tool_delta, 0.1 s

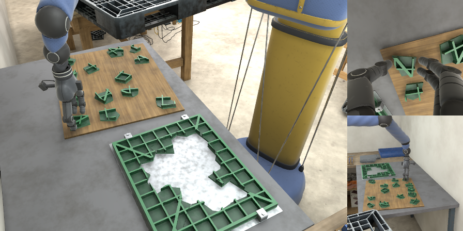R -351 714 822, 0 100 1, -5 -1 100, 65, tips 0 -44 177, 15 43 178, -15 43 178. Base. Camera 754, 0 65 76, 100 0 0

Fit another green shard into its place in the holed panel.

R500500504500500500501t500500500m500500500 B500500500
